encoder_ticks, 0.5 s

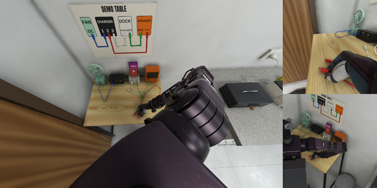R joints 21 65 -90 96 -137 -13 -131, 265 -184 862, -21 58 -79, 96 29 -4, 1, tips 13 28 104, 13 47 106, 6 37 63, -8 34 56, -18 33 50. Torso joints 855. Base. Head -42 60. Camera 99 -48 1559, 37 -33 -87, -67 -74 0
2289,2792,1023,3143,485,1904,563,1,13,28,104,13,47,106,6,37,63,-8,34,56,-18,33,50,855,0,0,2048,1565,2734

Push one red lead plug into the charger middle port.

2289,2792,1023,3142,485,1904,563,0,15,52,94,18,22,94,6,37,60,-8,34,54,-18,33,48,855,0,0,2048,1566,2733
